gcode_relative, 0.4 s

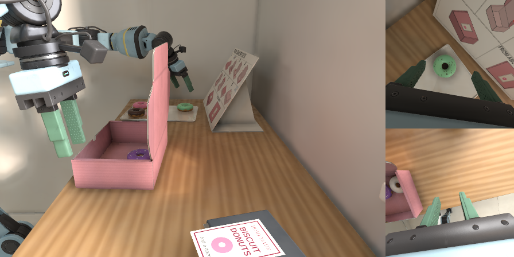R 529 -314 191, 14 -1 -99, -5 -100 0, 40. L 699 471 114, 39 24 -89, 57 -82 3, 98. Base. Camera 714 -726 368, 2 94 -35, 100 -2 0

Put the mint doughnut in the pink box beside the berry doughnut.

T2 G91 G1 X6.5 Y13.5 Z-44.0 A-0.5 B0.3 C2.1 S98.2
